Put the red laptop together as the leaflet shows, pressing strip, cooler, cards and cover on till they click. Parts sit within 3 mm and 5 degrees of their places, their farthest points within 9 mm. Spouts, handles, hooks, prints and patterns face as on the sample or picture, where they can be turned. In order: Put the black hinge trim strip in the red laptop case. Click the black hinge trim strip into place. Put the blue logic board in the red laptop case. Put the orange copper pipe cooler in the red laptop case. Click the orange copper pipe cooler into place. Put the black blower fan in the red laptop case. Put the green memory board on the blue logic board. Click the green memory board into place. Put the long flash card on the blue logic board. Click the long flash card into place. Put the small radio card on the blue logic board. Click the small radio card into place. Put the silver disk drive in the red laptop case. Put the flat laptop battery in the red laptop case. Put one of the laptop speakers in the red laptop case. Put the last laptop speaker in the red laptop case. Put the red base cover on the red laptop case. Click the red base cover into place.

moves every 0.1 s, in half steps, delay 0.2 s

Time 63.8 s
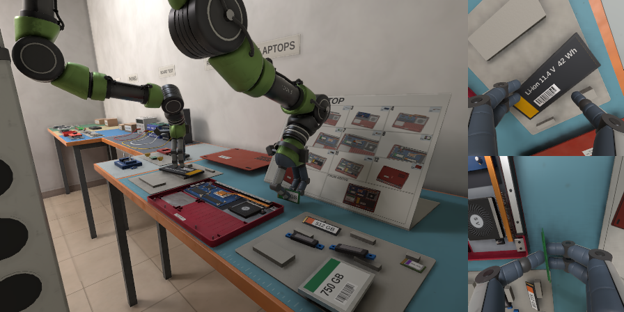C514 R529571402495600496576507564000t500491629i512508630m488508630e488476366 L445563481500600498495502600079t500549646i512453647m488452647e377479420

R500518500497500505500
R500516498497500505500
R502510501
R503508503498500500500
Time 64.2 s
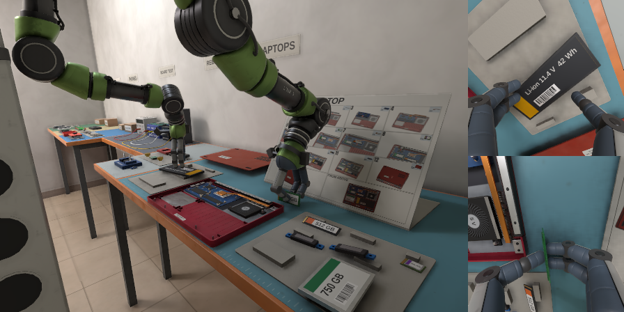C514 R529573402493600494576509565000t500491629i512508630m488508630e491474369 L445563481500600498495502600079t500549646i512453647m488452647e377479420

hold
hold
hold
hold
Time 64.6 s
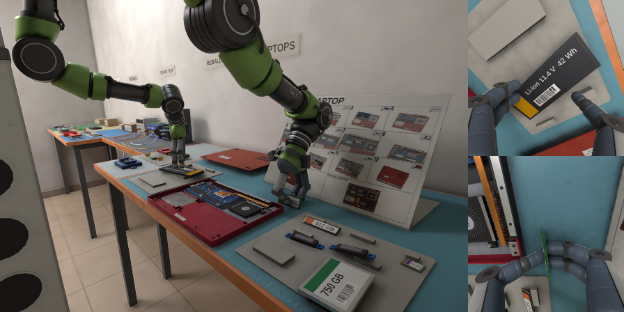C514 R530575403492599493576511564000t500491629i512507630m488508630e493472371 L445563481500600498495502600079t500549646i512453647m488452647e377479420

R502500501502500500500t500502499i500499499m500499499
R505500503503500497500t500500501i500499500m500499500
R505500505505500495500t500498500i500502500m500502500
R505500505504500493500t500497500i500503500m500503500
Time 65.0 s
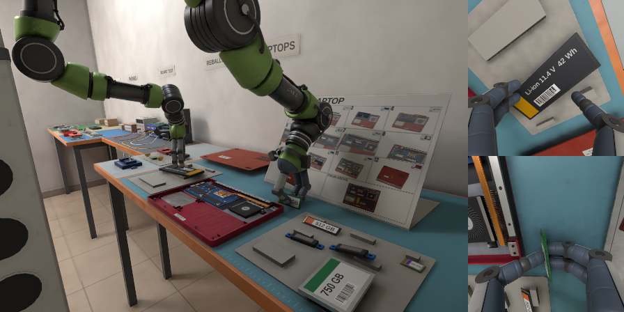C514 R530575403492600494576510564000t500491629i512508630m488509631e494472371 L445563481500600498495502600079t500549646i512453647m488452647e377479420

R505500503504500493500t500496499i500504499m500504499
R505498503506500492500t500491500i500508499m500508499
R505500503506500492500t500484500i500513500m500512500
R503500503506500492500t500489501i500511501
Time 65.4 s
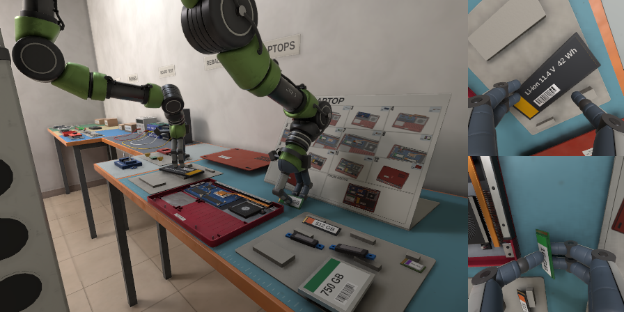C514 R531575404496600496576506565007t500488628i512511630m488512630e492473370 L445563481500600498495502600079t500549646i512453647m488452647e377479420

R502500501506500492500
Rm500503500
R500498500503500497500
hold
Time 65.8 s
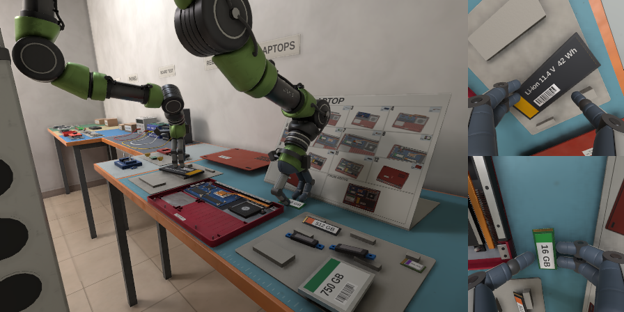C514 R532575405500600500576500565030t500475629i512523630m488523631e490475368 L445563481500600498495502600079t500549646i512453647m488452647e377479420

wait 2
R496500501501498498500t500501500i500499500m500499500
R494502501501496498500t500503499i500498499m500497499
R494506501t500501500i500499500m500499500
R498508500t500503499i500498499m500498499
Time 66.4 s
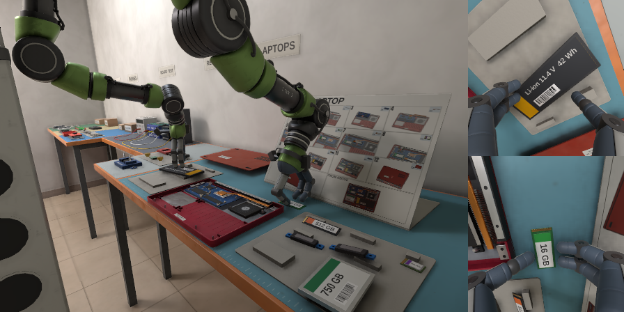C514 R532575405501600501576498565030t500476629i512523630m488523631e488475367 L445563481500600498495502600079t500549646i512453647m488452647e377479420

Rt500501500i500499500m500499500
Rt500500501m500500501
Ri500500501m500500501
hold
